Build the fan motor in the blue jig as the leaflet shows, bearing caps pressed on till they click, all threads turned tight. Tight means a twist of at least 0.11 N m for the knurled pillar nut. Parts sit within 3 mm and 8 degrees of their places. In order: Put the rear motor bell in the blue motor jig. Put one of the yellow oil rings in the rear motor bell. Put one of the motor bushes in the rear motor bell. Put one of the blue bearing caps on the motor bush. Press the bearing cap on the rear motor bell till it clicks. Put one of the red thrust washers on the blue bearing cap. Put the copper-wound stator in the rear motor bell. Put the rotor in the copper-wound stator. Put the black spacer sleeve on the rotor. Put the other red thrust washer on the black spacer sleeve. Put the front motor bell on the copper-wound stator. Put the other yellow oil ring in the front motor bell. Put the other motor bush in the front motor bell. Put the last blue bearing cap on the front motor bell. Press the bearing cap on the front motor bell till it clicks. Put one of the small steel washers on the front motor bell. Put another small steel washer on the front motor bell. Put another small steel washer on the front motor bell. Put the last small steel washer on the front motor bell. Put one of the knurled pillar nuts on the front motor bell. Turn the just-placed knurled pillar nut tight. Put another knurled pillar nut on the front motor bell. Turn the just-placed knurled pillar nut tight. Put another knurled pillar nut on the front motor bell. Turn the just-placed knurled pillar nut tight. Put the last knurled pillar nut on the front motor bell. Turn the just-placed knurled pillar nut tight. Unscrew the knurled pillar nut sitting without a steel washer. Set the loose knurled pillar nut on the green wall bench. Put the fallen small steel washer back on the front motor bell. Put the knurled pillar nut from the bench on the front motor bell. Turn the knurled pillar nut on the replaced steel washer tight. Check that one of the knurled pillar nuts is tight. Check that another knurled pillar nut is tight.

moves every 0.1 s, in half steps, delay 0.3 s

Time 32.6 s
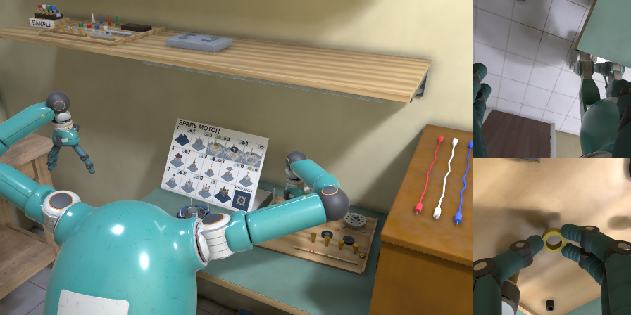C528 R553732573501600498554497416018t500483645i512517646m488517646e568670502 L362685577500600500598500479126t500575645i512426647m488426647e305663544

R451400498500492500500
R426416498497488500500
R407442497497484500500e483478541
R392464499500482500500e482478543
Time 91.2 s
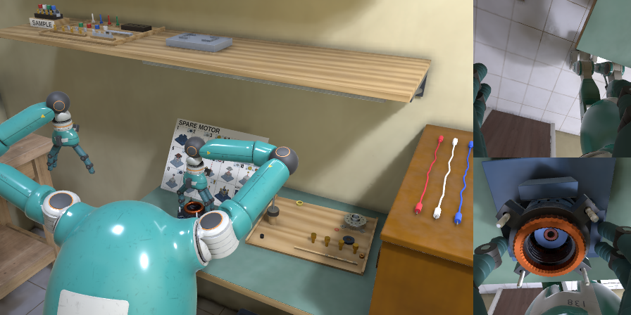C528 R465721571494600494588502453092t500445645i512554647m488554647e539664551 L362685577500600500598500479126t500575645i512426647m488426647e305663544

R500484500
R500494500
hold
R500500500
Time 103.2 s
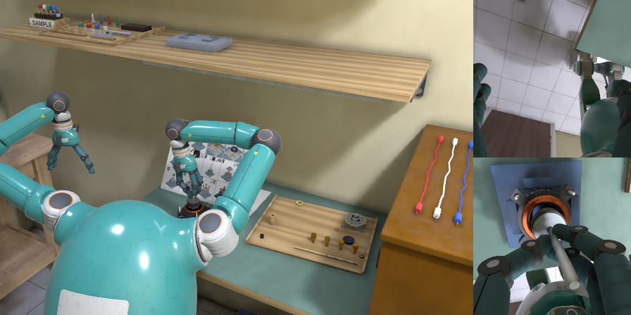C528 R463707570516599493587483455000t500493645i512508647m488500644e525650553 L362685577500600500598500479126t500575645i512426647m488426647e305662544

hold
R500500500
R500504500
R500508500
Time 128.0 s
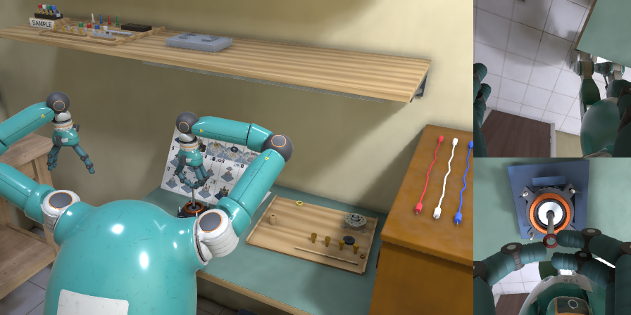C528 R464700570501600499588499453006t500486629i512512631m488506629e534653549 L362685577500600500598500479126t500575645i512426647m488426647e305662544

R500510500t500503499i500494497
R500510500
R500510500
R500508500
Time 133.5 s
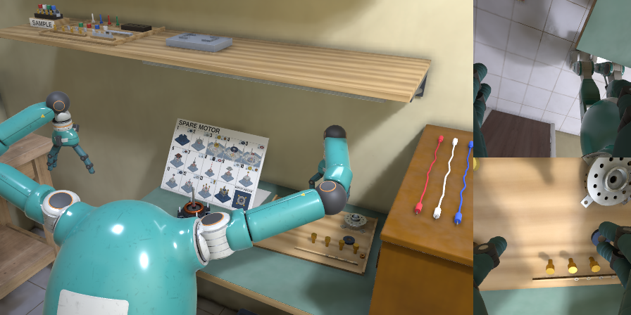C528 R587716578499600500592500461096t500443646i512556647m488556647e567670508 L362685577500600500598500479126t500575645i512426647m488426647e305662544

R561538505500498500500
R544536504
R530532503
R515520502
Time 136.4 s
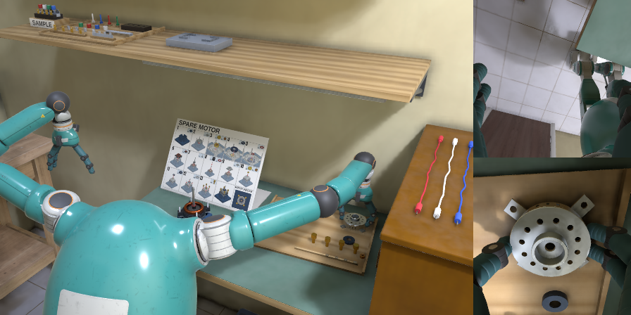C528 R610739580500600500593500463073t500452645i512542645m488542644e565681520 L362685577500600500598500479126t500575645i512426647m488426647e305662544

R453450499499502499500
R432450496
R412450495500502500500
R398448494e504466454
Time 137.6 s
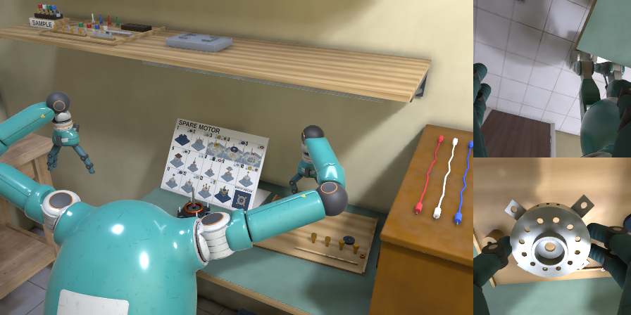C528 R555711577501600501592500460073t500452645i512542645m488542644e567668504 L362685577500600500598500479126t500575645i512426647m488426647e305662544

R383462497499502501500e483478541
R381464496
R383466494499502501500
R383468494
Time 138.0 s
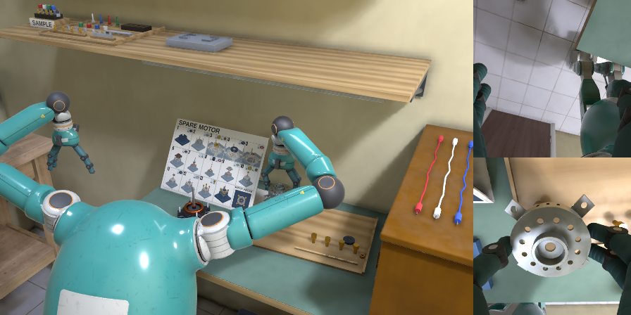C528 R530702575500600500591500458073t500453645i512542645m488542644e565664511 L362685577500600500598500479126t500575645i512426647m488426647e305662544

R380470494501502501500
R381472493501504501500
R380474494e446468566
R380478494e438466566
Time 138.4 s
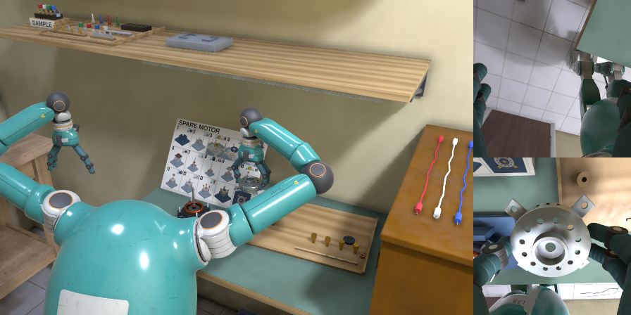C528 R504696574501600500590500457073t500453645i512542645m488542644e558660525 L362685577500600500598500479126t500575645i512426647m488426647e305662544

R384486493500502500500e435470563
R393494493e434476558
R407508494500502503500e443486548
R425522497500502503500e454496538
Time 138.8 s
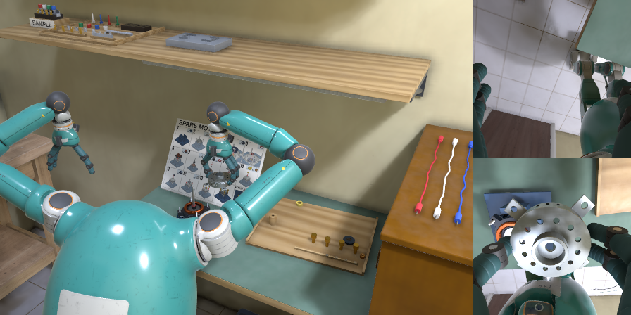C528 R479692572501600500590499456073t500453645i512542645m488542644e545654539 L362685577500600500598500479126t500575645i512426647m488426647e305662544

R455532497
R480536499
R494524500
hold
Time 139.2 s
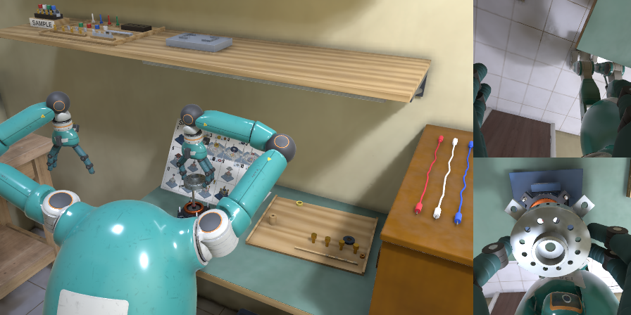C528 R465697571500600500589500455073t500453645i512542645m488542644e535652548 L362685577500600500598500479126t500575645i512426647m488426647e305662544

R500500500
hold
hold
R503502500501502501500
R503506500503502503500
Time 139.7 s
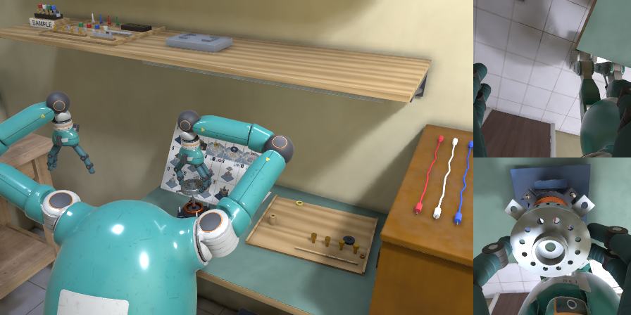C528 R465699571500600500589500455073t500453645i512542645m488542644e535654549 L362685577500600500598500479126t500575645i512426647m488426647e305662544

R501510501
R501510501501500501500
R500510500
R500508500
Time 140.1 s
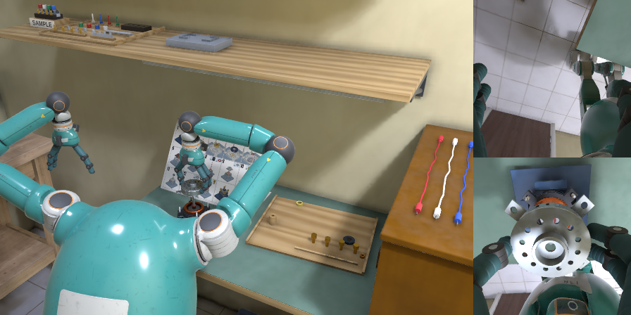C528 R465700571498600501589502454073t500453645i512542645m488542644e536654548 L362685577500600500598500479126t500575645i512426647m488426647e305662544

R500508500
R500508500
R500506500
hold
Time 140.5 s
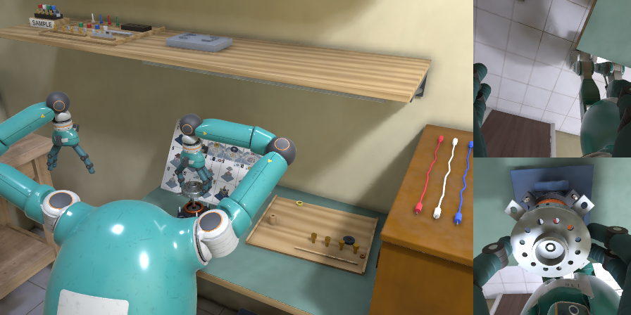C528 R465703571498600502589502454073t500453645i512542645m488542644e536655548 L362685577500600500598500479126t500575645i512426647m488426647e305662544

hold
hold
R500512500
R499524499
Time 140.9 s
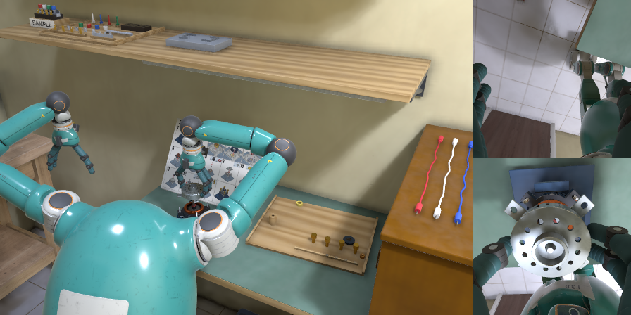C528 R465703571498600501589502454073t500453645i512542645m488542644e536656549 L362685577500600500598500479126t500575645i512426647m488426647e305662544

R500530500
R500530500
R500528500
R500524500
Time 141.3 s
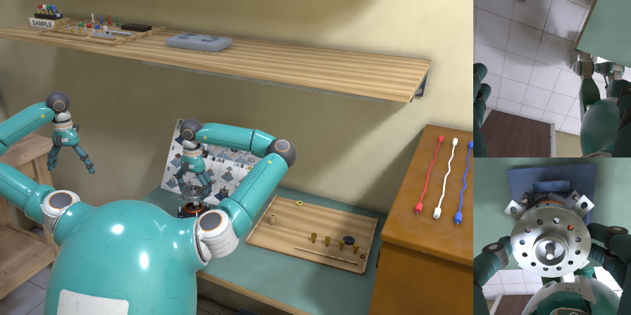C528 R465708571498600501589502454073t500453645i512542645m488542644e537658549 L362685577500600500598500479126t500575645i512426647m488426647e305662544

R499514499
hold
R500500500
hold
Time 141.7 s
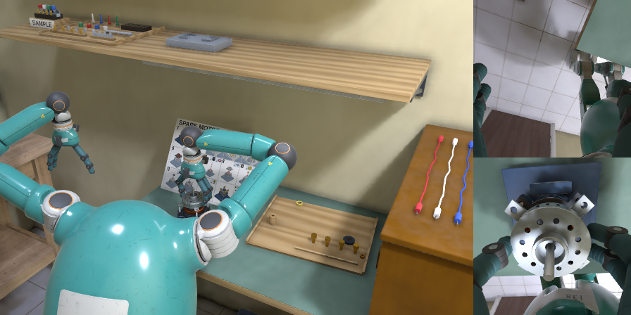C528 R465713571498600501589502454073t500453645i512542645m488542644e537660550 L362685577500600500598500479126t500575645i512426647m488426647e305662544

hold
R500504500
R499508499500502500500
R499510499
R500510500
R500512500e503498497
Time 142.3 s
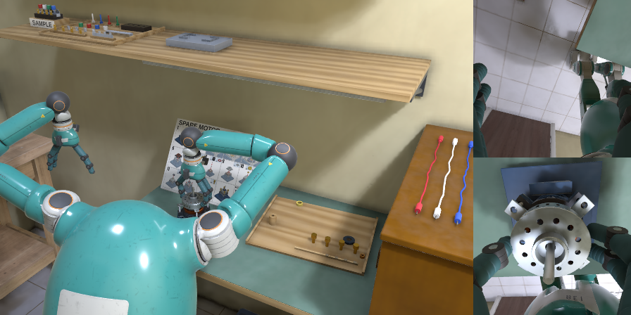C528 R465714571498600501588502453073t500453645i512542645m488542644e538661550 L362685577500600500598500479126t500575645i512426647m488426647e305662544

R500512500
R500510500
R500510500
R500512500
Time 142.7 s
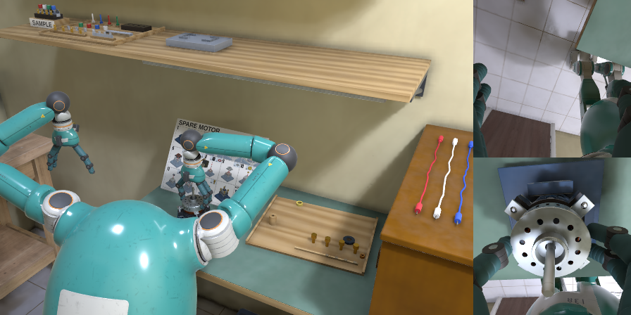C528 R465716571498600501588502453073t500453645i512542645m488542644e538661550 L362685577500600500598500479126t500575645i512426647m488426647e305663544

R500512500t500513499i500491499m500489499
Rt500504500i500497500m500496500
Rt500499500i500501501m500501501
Rt500498500i500502502m500502503
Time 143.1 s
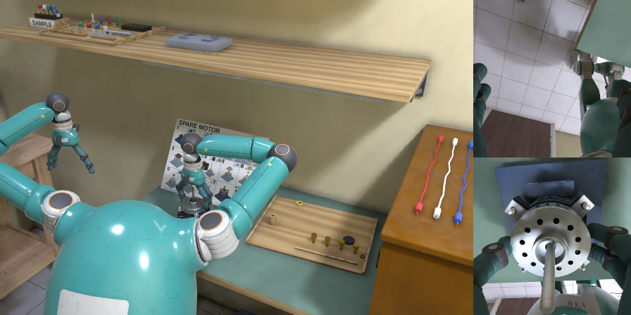C528 R465719571498600501588502453073t500453645i512542645m488542644e538662551 L362685577500600500598500479126t500575645i512426647m488426647e305662544

Rt500497500i500503501m500503502
Rt500496500i500504501m500504501
Rt500495500i500507500m500507500
Rt500498500
hold
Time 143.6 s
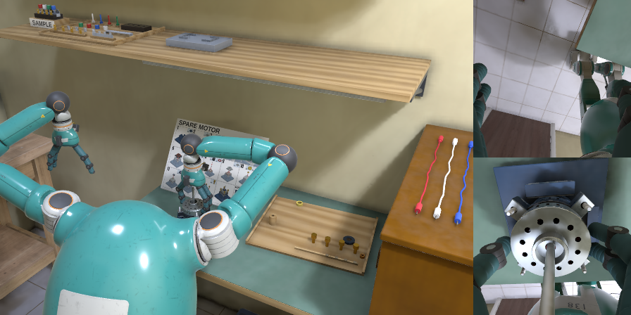C528 R465719571498600501588502453079t500449645i512545646m488546646e538662551 L362685577500600500598500479126t500575645i512426647m488426647e305662544

Ri500502500
hold
hold
hold
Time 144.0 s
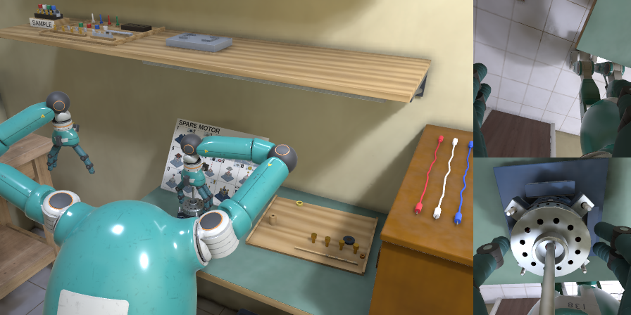C528 R465719571498600501588502453088t500447645i512552647m488552646e538662551 L362685577500600500598500479126t500575645i512426647m488426647e305662544

hold
R500476500
R500450500
R500432500
R500426497
R500434497
R500450500
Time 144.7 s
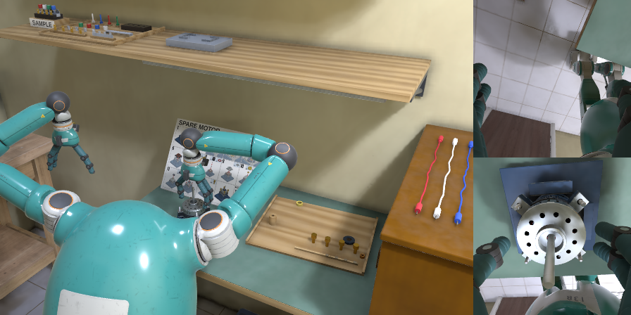C528 R465710571498600501588502453088t500447645i512552647m488552646e537659549 L362685577500600500598500479126t500575645i512426647m488426647e305662544

R500474500
hold
hold
hold
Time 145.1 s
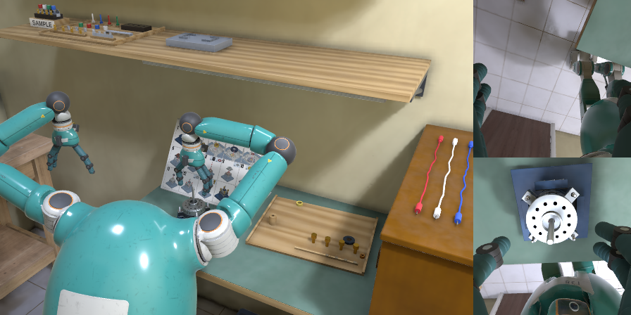C528 R465699571498600502588502453088t500447645i512552647m488552646e536654548 L362685577500600500598500479126t500575645i512426647m488426647e305662544

Rt500497501i500504501m500503501
Rt500489502i500511502m500510502
Rt500486502i500517501m500517501
Rt500483499i500517499m500517499
Rt500488498
Rm500505499
hold
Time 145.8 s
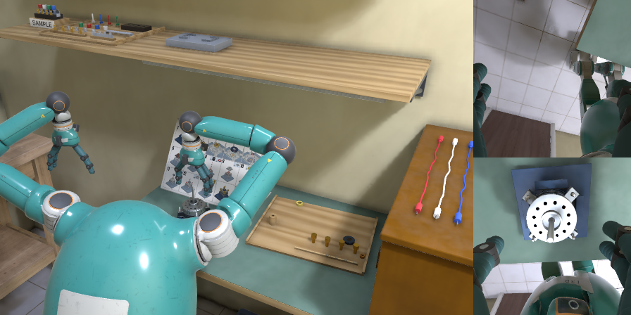C528 R465699571498600501588502453115t500434647i512566648m488566648e536654548 L362685577500600500598500479126t500575645i512426647m488426647e305662544

Rm500501500
R501496501t500505500i500496500m500495500
R514480507t500513500i500489500m500488500
R530464513500498500500t500512500i500489500m500488500
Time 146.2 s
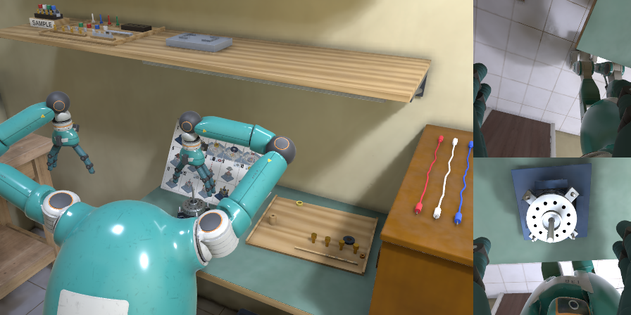C528 R465699571498600501588502453126t500425645i512573647m488574646e536654548 L362685577500600500598500479126t500575645i512426647m488426647e305662544

R555464520t500510500i500490500m500489500e529494472
R579468532499496499500t500507500i500490500m500489500e537500467
R598476539t500505500i500490500m500489500e542510466
R608486543499496499500t500505500i500490500m500489500e542512463
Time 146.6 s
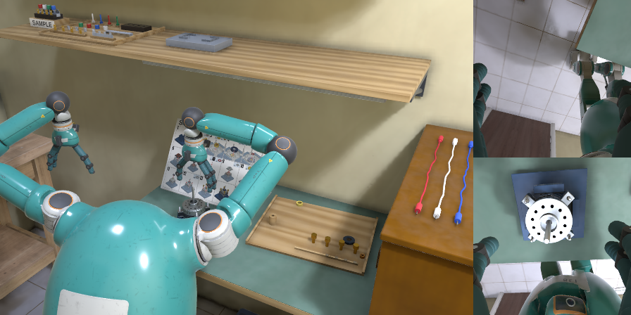C528 R472693574498600501589502454106t500438646i512561647m488560647e539653545 L362685577500600500598500479126t500575645i512426647m488426647e305662544

R612494545499496499500t500506500i500490500m500489500e537502457
R612500545500496497500t500507500i500490500m500489500e531502462
R614506544500496497500t500508500i500490500m500488500
R611514544499494496500t500509500i500489500m500488500
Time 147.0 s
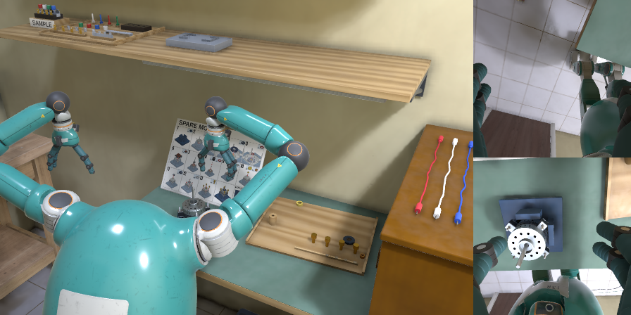C528 R494690583498600500590501457086t500445646i512549647m488547647e548655536 L362685577500600500598500479126t500575645i512426647m488426647e305662544

R611520544t500509500i500489500m500488500
R608524543500496497500t500509500i500488500m500495500
R607530542500496497500t500508500i500494500m500495500
R605538543500496497500t500511500i500494500m500496500
